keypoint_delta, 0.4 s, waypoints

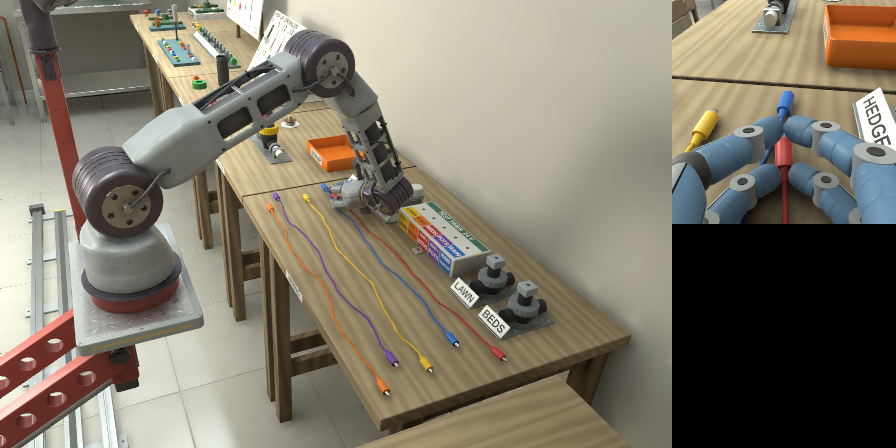R 25 725 1382, -46 41 78, 86 -2 52, 0, tips 18 -7 147, 18 8 147, -18 10 147, -18 -10 147. Base. Camera 1602, 1 51 86, 100 -2 0

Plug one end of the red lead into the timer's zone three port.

R498500502t500517492i500476487m500475487r500523487 B500500500
